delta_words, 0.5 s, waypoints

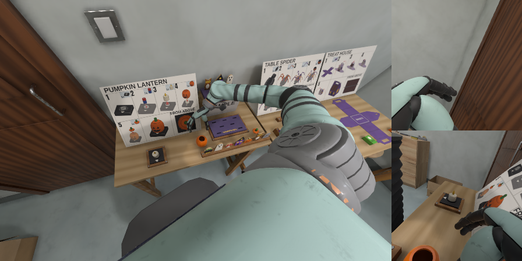R 31 541 357, 7 87 -49, -99 0 -14, 72, tips 12 -3 105, 18 82 105, 4 82 105. L -437 15 22, -42 39 82, 89 0 46, 81, tips 13 10 103, 18 -89 104, 3 -89 105. Base. Head -32 54. Camera 630, 3 84 54, 100 -3 0

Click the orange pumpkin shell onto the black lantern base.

R right 10 down 13 near 2 tipnear 2 ccw 6 tipright 1 open 1t500500500m500500500 L right 0 tipaway 0 B500500500 E501500
